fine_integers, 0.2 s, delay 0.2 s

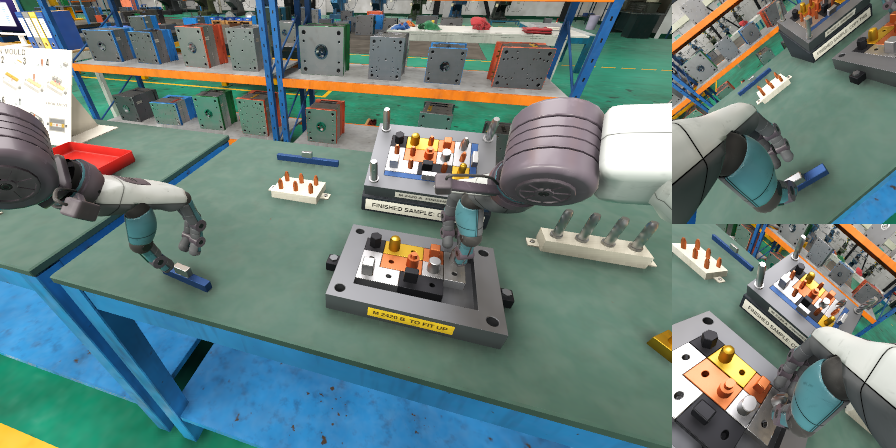R 705 -64 66, -2 -3 -100, 98 18 -2, 22, tips 21 34 153, 34 78 155, 8 76 153. L 552 393 66, 0 0 -100, -99 16 0, 27, tips 21 -34 153, 34 -82 155, 9 -82 154. Base. Camera 260 25 424, 76 23 -61, 29 -96 0
70549,-6427,6551,20093,24063,-497,2199,2083,3427,15275,3394,7754,15457,820,7578,15320,55189,39302,6645,20384,-23861,28,2736,2146,-3423,15304,3412,-8171,15455,896,-8225,15399,0,0,0

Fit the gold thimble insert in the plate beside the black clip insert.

69860,-9842,11271,19869,24227,-481,3015,2143,3220,15271,3398,8265,15427,875,8191,15447,55167,39306,6670,20386,-23863,33,2767,2134,-3436,15304,3410,-8174,15459,893,-8196,15403,0,-2,-1
